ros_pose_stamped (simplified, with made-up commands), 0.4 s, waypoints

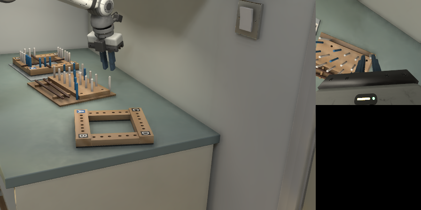R 747 282 903, 22 14 -97, 54 -84 1, 18. Base. Camera 107 -962 1303, 53 77 -36, 83 -55 5
pose: {position: {x: 0.7473, y: 0.2822, z: 0.9028}, orientation: {x: -0.951, y: -0.280, z: -0.126, w: 0.034}}
gripper: {position: 0.0179}
base: {forward: 0.0000, left: 0.0000, turn_left: 0.000}

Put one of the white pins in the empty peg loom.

pose: {position: {x: 0.7416, y: 0.2731, z: 0.8742}, orientation: {x: -0.951, y: -0.280, z: -0.126, w: 0.034}}
base: {forward: 0.0001, left: 0.0000, turn_left: 0.000}
